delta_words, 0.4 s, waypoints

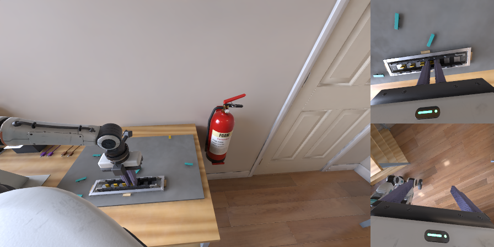R 463 267 -53, 0 100 0, 85 0 -52, 128. L -220 521 285, 0 100 0, 100 0 7, 13. Base. Head 31 37. Camera 560, 0 60 80, 100 0 0

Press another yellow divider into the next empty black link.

R up 1 tipaway 0 L tipaway 0 open 15 B500500500 E497501
